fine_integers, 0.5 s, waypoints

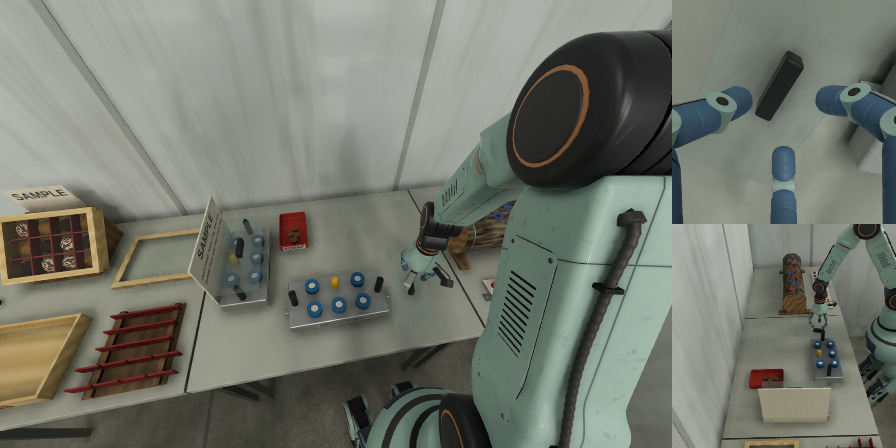R 321 -117 888, 0 0 -100, 35 94 0, 48, tips 0 -32 146, 28 16 147, -28 16 146. Base. Camera 48 190 1519, 63 -17 -75, -25 -97 0
32127,-11655,88836,-5530,-30880,-49,4849,0,-3210,14616,2793,1613,14689,-2820,1593,14645,0,0,0

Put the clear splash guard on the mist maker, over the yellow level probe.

32129,-11804,85577,-5339,-30919,-80,3635,0,-2810,14566,2343,1313,14489,-2320,1343,14545,3,-7,-1
